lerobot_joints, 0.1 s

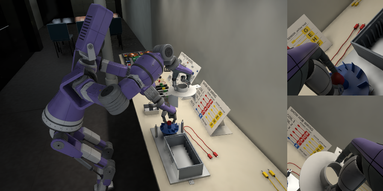R joints 142 67 -87 98 88 -79 23, 542 -314 412, 1 0 -100, 99 16 1, 33, tips 15 14 124, 15 80 125, 7 45 63, -10 43 56. L joints 98 -5 -88 78 35 -75 71, 517 -191 110, 0 0 -100, -95 30 0, 14, tips 15 -26 123, 16 -66 125, 7 -45 70, -10 -42 62. Torso joints 403. Base. Camera 209 -1162 883, 14 86 -49, 98 -20 -6
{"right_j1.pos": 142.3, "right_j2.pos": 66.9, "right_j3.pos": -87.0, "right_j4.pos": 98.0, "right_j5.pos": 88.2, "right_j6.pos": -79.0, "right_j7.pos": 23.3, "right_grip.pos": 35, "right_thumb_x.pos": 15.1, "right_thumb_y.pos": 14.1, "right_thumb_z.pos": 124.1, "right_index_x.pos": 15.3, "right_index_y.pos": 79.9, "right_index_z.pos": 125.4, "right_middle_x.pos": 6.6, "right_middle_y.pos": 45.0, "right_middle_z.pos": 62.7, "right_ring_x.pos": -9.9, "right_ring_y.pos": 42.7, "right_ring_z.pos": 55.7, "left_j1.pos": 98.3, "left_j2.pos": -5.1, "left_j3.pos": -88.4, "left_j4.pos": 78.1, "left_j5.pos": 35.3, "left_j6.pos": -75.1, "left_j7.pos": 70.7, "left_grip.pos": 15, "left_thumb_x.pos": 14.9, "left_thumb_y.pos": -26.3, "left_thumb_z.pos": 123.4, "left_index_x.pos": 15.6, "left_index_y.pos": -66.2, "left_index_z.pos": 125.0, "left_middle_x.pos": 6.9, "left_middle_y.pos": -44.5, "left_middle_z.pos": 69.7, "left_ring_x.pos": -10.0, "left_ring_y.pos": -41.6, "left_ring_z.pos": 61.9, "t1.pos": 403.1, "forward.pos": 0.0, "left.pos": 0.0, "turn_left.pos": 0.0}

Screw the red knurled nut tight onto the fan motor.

{"right_j1.pos": 142.3, "right_j2.pos": 66.9, "right_j3.pos": -86.9, "right_j4.pos": 97.9, "right_j5.pos": 88.2, "right_j6.pos": -79.0, "right_j7.pos": 23.3, "right_grip.pos": 19, "right_thumb_x.pos": 16.4, "right_thumb_y.pos": 32.1, "right_thumb_z.pos": 121.1, "right_index_x.pos": 17.2, "right_index_y.pos": 62.0, "right_index_z.pos": 122.5, "right_middle_x.pos": 6.6, "right_middle_y.pos": 45.0, "right_middle_z.pos": 62.7, "right_ring_x.pos": -9.9, "right_ring_y.pos": 42.7, "right_ring_z.pos": 55.7, "left_j1.pos": 98.4, "left_j2.pos": -5.1, "left_j3.pos": -88.4, "left_j4.pos": 78.1, "left_j5.pos": 35.3, "left_j6.pos": -75.1, "left_j7.pos": 70.7, "left_grip.pos": 0, "left_thumb_x.pos": 12.9, "left_thumb_y.pos": -42.3, "left_thumb_z.pos": 120.4, "left_index_x.pos": 17.6, "left_index_y.pos": -49.2, "left_index_z.pos": 121.0, "left_middle_x.pos": 6.9, "left_middle_y.pos": -44.6, "left_middle_z.pos": 69.0, "left_ring_x.pos": -10.0, "left_ring_y.pos": -41.6, "left_ring_z.pos": 62.0, "t1.pos": 403.2, "forward.pos": 0.0, "left.pos": 0.0, "turn_left.pos": 0.0}
